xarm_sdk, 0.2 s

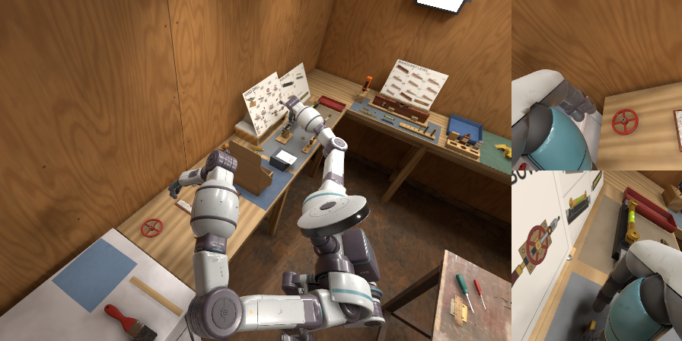R 234 -1147 29, 4 -1 -100, -54 -84 -2, 13, tips 21 34 153, 23 81 155, 9 55 93. L 692 -95 330, 0 0 -100, -100 0 0, 119, tips 22 14 152, 30 -130 154, 6 -130 154. Base. Camera 463 553 1191, 0 -70 -72, -99 -10 11
right.set_servo_cartesian([234.0, -1146.9, 28.7, -179.0, -2.2, -32.9])
right.set_gripper_position(95)
right.move_thumb(20.7, 34.4, 153.0)
right.move_index(23.4, 81.4, 155.0)
right.move_middle(8.7, 54.6, 93.0)
left.set_servo_cartesian([692.3, -94.8, 330.4, 179.9, 0.0, -90.0])
left.set_gripper_position(850)
left.move_thumb(21.5, 13.6, 151.9)
left.move_index(29.9, -129.7, 153.6)
left.move_middle(5.8, -130.2, 154.5)
base.move(0.0, 0.0, 0.0)

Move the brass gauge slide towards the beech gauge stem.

right.set_servo_cartesian([233.2, -1147.6, 37.7, -180.1, -2.6, -21.4])
right.set_gripper_position(86)
right.move_thumb(21.4, 34.9, 153.3)
right.move_index(23.4, 80.4, 155.0)
right.move_middle(8.7, 54.0, 92.5)
left.set_servo_cartesian([691.9, -94.7, 330.5, 180.0, 0.0, -90.0])
